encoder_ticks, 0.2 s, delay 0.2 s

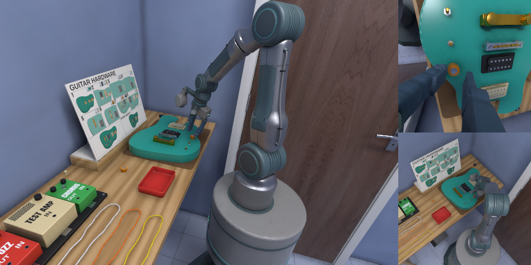R joints 36 3 133 9 31 61, 371 -224 92, 24 -7 -97, 94 -24 25, 33. Torso joints 99. Base. Camera 58 655 575, 26 -84 -47, -94 -34 9
2460,2081,3562,2154,2397,2740,33,99,0,0,2048

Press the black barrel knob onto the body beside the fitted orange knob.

2457,2184,3395,2111,2429,2748,33,98,0,0,2048
